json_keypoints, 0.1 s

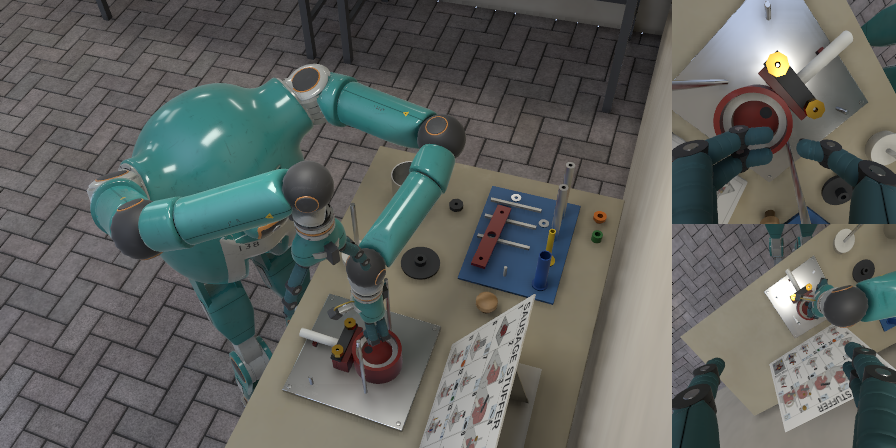R 501 -66 451, 0 0 -100, 0 100 0, 126, tips 0 -75 146, 12 74 147, -12 74 147. L 429 54 106, -10 3 -99, -96 25 10, 22, tips 0 21 129, 12 -18 130, -12 -18 130. Base. Camera 1136 -407 1463, -55 33 -77, 60 79 -10
{"right": {"points": [500.5, -65.6, 570.9, 500.7, -139.0, 451.1, 500.7, 7.1, 450.7], "thumb": [0.0, -74.9, 145.6], "index": [11.5, 73.6, 146.7], "middle": [-11.5, 73.6, 146.7]}, "left": {"points": [440.4, 50.5, 225.8, 408.4, 59.0, 108.6, 448.8, 48.3, 104.3], "thumb": [0.0, 20.7, 129.2], "index": [11.5, -18.3, 130.3], "middle": [-11.5, -18.3, 130.4]}, "base": [0.0, 0.0, 0.000]}

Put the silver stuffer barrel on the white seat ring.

{"right": {"points": [500.7, -65.6, 570.3, 500.9, -139.0, 450.5, 500.8, 7.1, 450.1]}, "left": {"points": [440.4, 50.6, 229.8, 408.2, 58.9, 112.6, 449.0, 48.4, 108.3], "thumb": [0.0, 20.6, 129.3], "index": [11.5, -18.9, 130.2], "middle": [-11.5, -19.0, 130.1]}, "base": [0.0, 0.1, 0.000]}
